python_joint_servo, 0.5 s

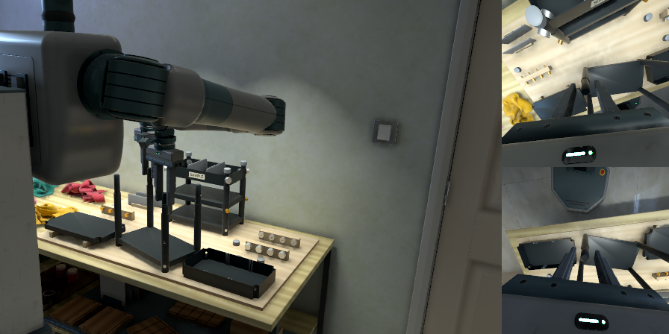R joints 79 1 -100 108 77 -84 -71, 423 114 1044, 0 0 -100, 2 100 0, 45. L joints 99 56 -124 104 -91 63 -134, 568 381 1043, 0 0 -100, -1 -100 0, 46. Torso joints 917. Base. Camera -410 -917 1511, 75 61 -26, 64 -76 5
right.servo_j([1.385, 0.020, -1.738, 1.876, 1.337, -1.469, -1.241])
right.gripper.move(0.045)
left.servo_j([1.732, 0.971, -2.160, 1.816, -1.596, 1.101, -2.330])
left.gripper.move(0.046)
torso.move(0.917)
base.move(0.000, 0.000, 0.000)

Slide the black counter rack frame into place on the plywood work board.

right.servo_j([1.397, 0.022, -1.727, 1.887, 1.352, -1.478, -1.240])
right.gripper.move(0.000)
left.servo_j([1.749, 0.978, -2.158, 1.825, -1.585, 1.116, -2.330])
left.gripper.move(0.000)
